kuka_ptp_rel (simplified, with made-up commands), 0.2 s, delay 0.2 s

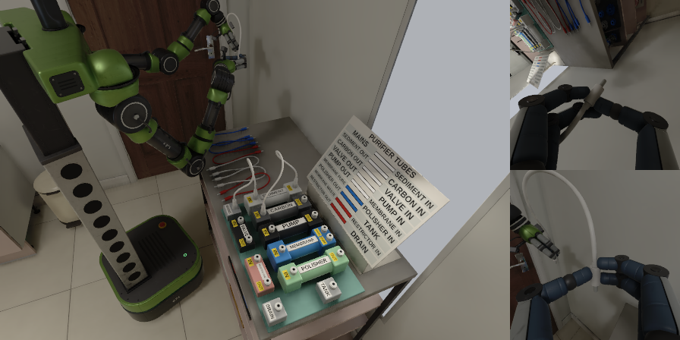R joints -7 23 126 54 -73 63, 662 -41 1227, 96 30 0, 30 -95 5, 5, tips 0 -11 126, 12 11 130, -12 12 130. L joints 4 66 62 15 -99 -118, 796 144 1166, 6 -73 -68, 69 52 -50, 0, tips 0 6 126, 12 -14 131, -12 3 125. Torso joints 549. Base. Camera -109 -1025 1757, 47 54 -70, 76 -65 1

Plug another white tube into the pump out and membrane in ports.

R: PTP_REL {A1 0.02, A2 -0.03, A3 0.11, A4 0.01, A5 -0.04, A6 0.04}
R: GRIP(0.0)
L: PTP_REL {A1 -0.02, A2 -0.06, A3 0.21, A4 -0.01, A5 -0.11, A6 0.04}
SET_base({forward -4.5, left -14.3, turn_left -3.40})
